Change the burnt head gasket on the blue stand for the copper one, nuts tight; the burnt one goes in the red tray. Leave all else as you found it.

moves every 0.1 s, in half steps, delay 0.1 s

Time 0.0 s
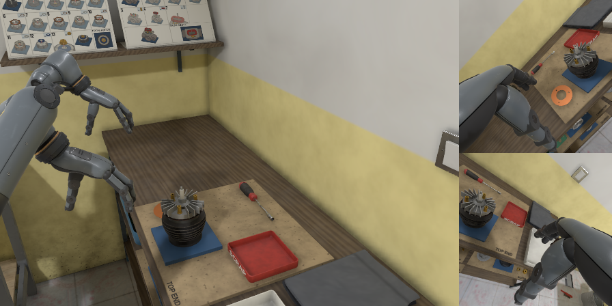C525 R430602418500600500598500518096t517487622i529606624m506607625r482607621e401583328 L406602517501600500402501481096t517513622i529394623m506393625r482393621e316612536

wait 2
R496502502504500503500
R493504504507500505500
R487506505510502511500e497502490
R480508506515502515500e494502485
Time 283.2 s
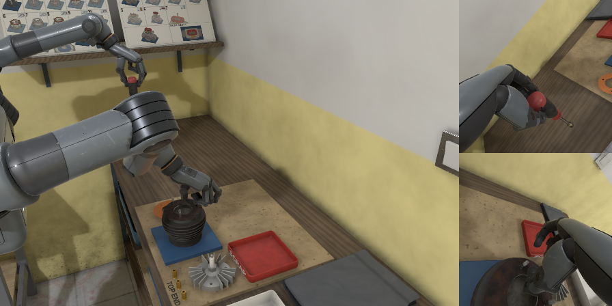C525 R476648481507600500598493482022t517519608i526573609m506544575r487540567e461556407 L412582577500600501401500488020t516472624i525433625m506440623r486457557e310556539

R499506498
hold
hold
hold
R500504500
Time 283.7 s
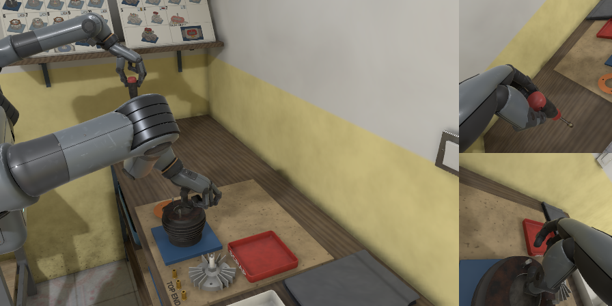C525 R476649481507600500598493482022t517519608i526573609m506544575r487540567e461557408 L412582577500600501401500488020t516472624i525433625m506440623r486457557e310556539

R500508500
R499512498
R501510497
R500500500
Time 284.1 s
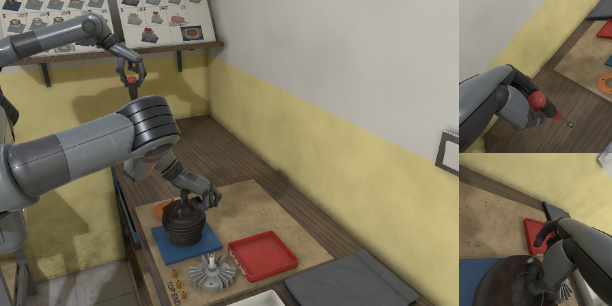C525 R476650481507600500598493482022t517520607i526573609m506544575r487540567e461558408 L412582577500600501401500488020t516472624i525433625m506440623r486457557e310556539

R502498499
hold
hold
hold
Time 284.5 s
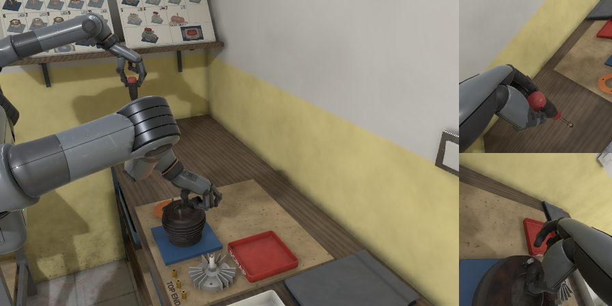C525 R476650481507600500598493482022t517519608i526573609m506544575r487540567e461558408 L412582577500600501401500488020t516472624i525433625m506440623r486457557e310556539

hold
R496500497504500503500t500501500i500499500
R492498497505502506500
R490498498508502507500
R490500498509502509500
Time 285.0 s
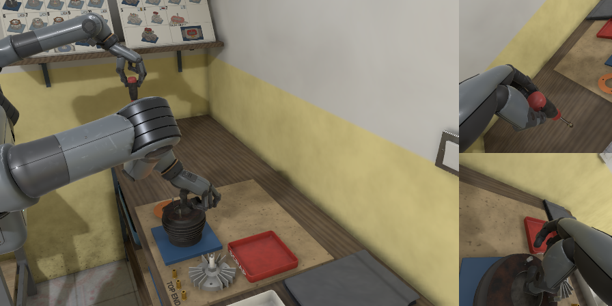C525 R475650481505600503598496481021t517520608i526572609m506544575r487540567e461558407 L412582577500600501401500488020t516472624i525433625m506440623r486457557e310556539

R490502498508500507500
R492502497505500506500
R497506499
R500508500
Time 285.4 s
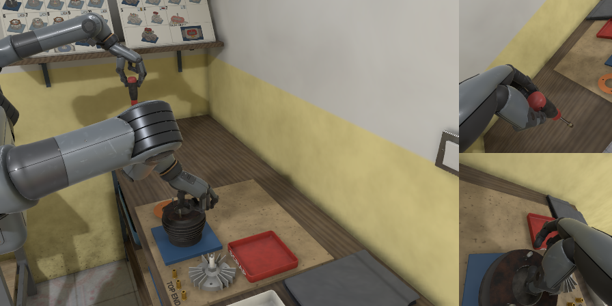C525 R473651481500600508598502481021t517520608i526572609m506544575r487540567e463558403 L412582577500600501401500488020t516472624i525433625m506440623r486457557e310556539

R500506500
hold
hold
R499500498t500502500i500497500
Rt500504500i500495500
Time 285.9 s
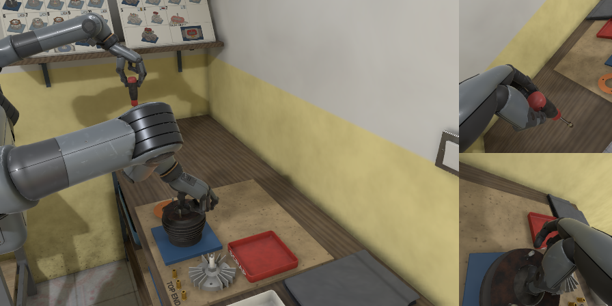C525 R473652481500600508598502481021t517520608i526572609m506544575r487540567e463559403 L412582577500600501401500488020t516472624i525433625m506440623r486457557e310556539

Rt500504500i500495500
Rt500504500i500495500
Ri500495500
Rt500502500i500495500
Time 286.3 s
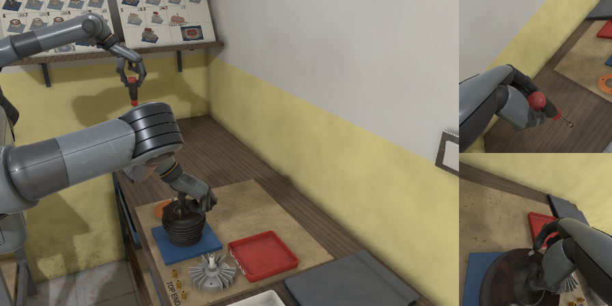C525 R473652481500600508598502481013t518525608i526566609m506544575r487540567e463559403 L412582577500600501401500488020t516472624i525433625m506440623r486457557e310556539

Rt500498499i500499499
Rt500501499i500498498m500500498r500500498
Rt500502499i500497498m500500497r500500497
Rt500503500i500496499m500500497r500500497
Rt501503499m500500497r500500497
Rm500500497r500500497
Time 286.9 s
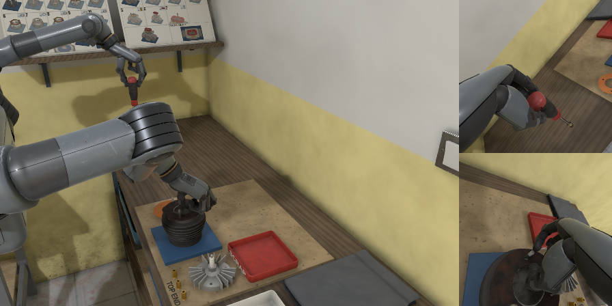C525 R473652481500600508598502481012t517525608i525564608m506544572r487540564e463559403 L412582577500600501401500488020t516472624i525433625m506440623r486457557e310556539

Rm500500497r500500497
Rm500500497r500500497
R500500500
R500498500503502501500m500500497r500501498
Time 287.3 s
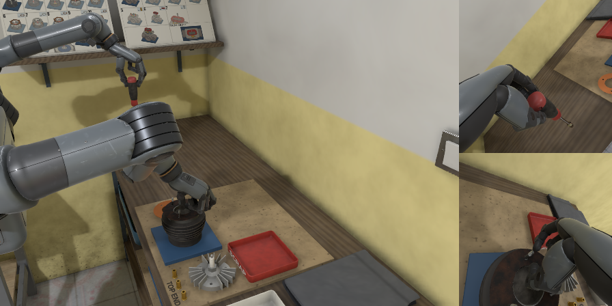C525 R473651481500600508598502481011t517526608i525563609m506544568r487540560e463559403 L412582577500600501401500488020t516472624i525433625m506440623r486457557e310556539

R500496500
R502496499500500500500
R500496500t500502499r500501499
hold
